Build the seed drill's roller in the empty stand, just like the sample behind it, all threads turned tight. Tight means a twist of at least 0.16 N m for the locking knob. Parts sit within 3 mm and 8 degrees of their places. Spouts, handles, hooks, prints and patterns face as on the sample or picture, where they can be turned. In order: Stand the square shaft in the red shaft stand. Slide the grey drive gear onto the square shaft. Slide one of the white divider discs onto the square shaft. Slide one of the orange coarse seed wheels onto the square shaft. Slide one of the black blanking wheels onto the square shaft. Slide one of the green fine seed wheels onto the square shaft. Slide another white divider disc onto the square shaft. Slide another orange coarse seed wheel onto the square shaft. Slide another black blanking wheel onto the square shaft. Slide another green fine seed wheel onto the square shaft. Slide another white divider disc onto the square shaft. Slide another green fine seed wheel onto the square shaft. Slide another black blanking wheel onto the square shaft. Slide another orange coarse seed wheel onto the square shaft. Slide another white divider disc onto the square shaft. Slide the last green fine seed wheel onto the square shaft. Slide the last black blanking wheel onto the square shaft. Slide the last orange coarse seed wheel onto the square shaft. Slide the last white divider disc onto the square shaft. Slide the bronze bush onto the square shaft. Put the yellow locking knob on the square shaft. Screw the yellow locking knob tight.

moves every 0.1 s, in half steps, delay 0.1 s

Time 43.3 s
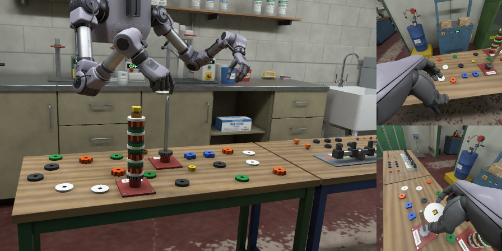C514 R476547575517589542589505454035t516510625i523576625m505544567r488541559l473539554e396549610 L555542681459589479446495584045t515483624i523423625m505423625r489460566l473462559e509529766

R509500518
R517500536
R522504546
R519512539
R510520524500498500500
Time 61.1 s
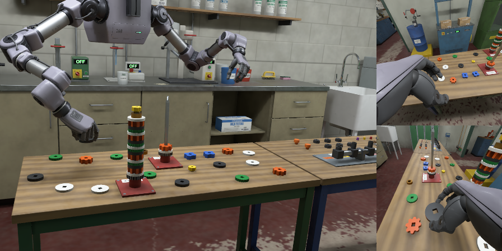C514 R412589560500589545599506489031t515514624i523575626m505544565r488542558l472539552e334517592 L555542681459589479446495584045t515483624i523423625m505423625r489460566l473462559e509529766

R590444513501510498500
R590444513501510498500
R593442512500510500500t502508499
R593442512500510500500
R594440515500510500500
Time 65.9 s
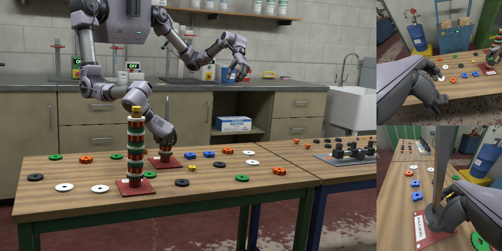C514 R480600584509589545596505471033t517512625i523576626m505544565r488542558l472539552e396555626 L555542681459589479446495584045t515483624i523423625m505423625r489460566l473462559e509529766

R491474470i500501500
R489482466500502500500t499495500i500507500m500499504r500499503l500499503
R487494462500506500500t499495500i501508500m500500506r500499505l500499504
R484508463500516500500t499497500m500499507r500498506l500499505
R482516462500526500500t499500500m500500505r500499505l500499504
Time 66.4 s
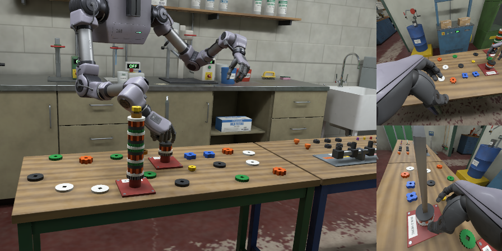C514 R477596576510589544595505470039t516509625i524582626m505543568r489541560l473539555e394553620 L555542681459589479446495584045t515483624i523423625m505423625r489460566l473462559e509529766

R483520464500534500500m500500503l500499503
R482520466500538500500m500500502r500500502
R486520471500538500500l500500501
R486520474500538500500m500500501
R488518475500538500500
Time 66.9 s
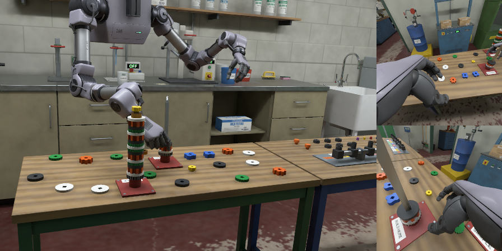C514 R473601566523589540581505442040t516508625i524585626m505543574r489540566l473537559e388554621 L555542681459589479446495584045t515483624i523423625m505423625r489460566l473462559e509529766

R488518475498538499500
R488518478498538499500
R487520477500538500500
R487520477499538502500
R489520473499538502500
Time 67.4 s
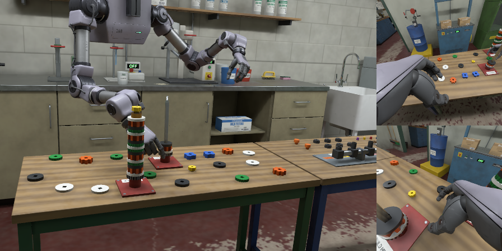C514 R470605560535589530557505418040t516509625i524585626m505543574r489540566l473538559e386556627 L555542681459589479446495584045t515483624i523423625m505423625r489460566l473462559e509529766

R488524475500538500500
R486528471500536500500
R485532468499528502500
R486534467497522501500
R490530476498512499500
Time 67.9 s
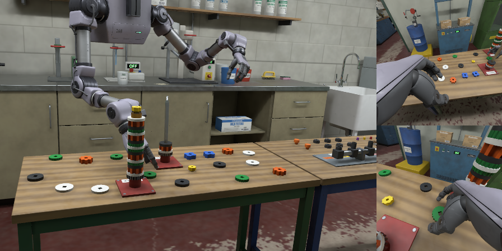C514 R468611553541589519532506405040t516509625i524585626m505543574r489540566l473538559e388556629 L555542681459589479446495584045t515483624i523423625m505423625r489460566l473462559e509529766

R495522487
R497512493
hold
hold
hold
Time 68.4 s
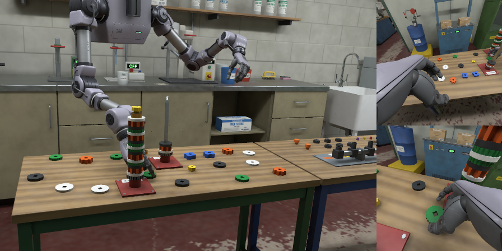C514 R466616549543589517527505404040t516509625i524585626m505543574r489540566l473538559e389556627 L555542681459589479446495584045t515483624i523423625m505423625r489460566l473462559e509529766

R499512502t500501500i500497500
R499524502t500502500i500496500
R499522502i500496500
R500512500t499502500i499495500
R500504500t499502500i499495500
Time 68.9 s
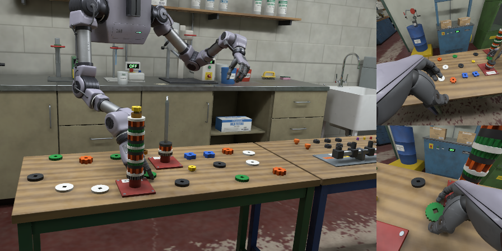C514 R466620549543589517527505404037t516509625i523580626m505543574r489540566l473538559e390556627 L555542681459589479446495584045t515483624i523423625m505423625r489460566l473462559e509529766

Ri499495500
Ri499495500
Rt499503500i499494500
Ri499494500
Rt499504500i499494500
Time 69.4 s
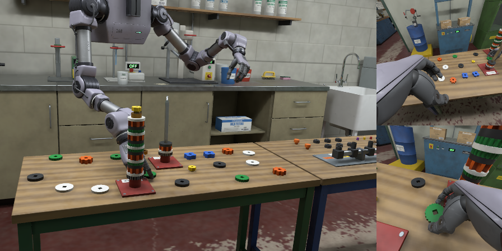C514 R466620549543589517527505404034t515510625i523573626m505543574r489540566l473538559e390556627 L555542681459589479446495584045t515483624i523423625m505423625r489460566l473462559e509529766

Rt500499500i500498500
Rt500504500i500494499m500500499
Rt500508499i499492498m500500497r500500497l500500497
hold
R499496502t500509499i499492498m500500497r500500497
R501484503m500500497r500500497l500500498
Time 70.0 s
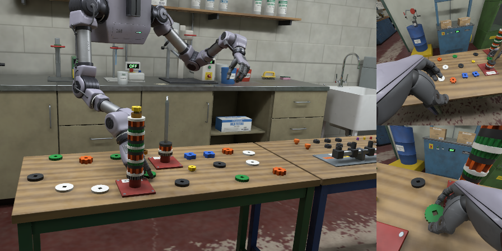C514 R466620549543589517527505404032t515510624i523570626m505543571r489540563l473538557e390556627 L555542681459589479446495584045t515483624i523423625m505423625r489460566l473462559e509529766

R502460504499498502500
R504440508499494502500m500500497r500500497l500500498
R512422518500482500500
R517414528500472500500m500500497r500501498l500501498
R519414532500466500500
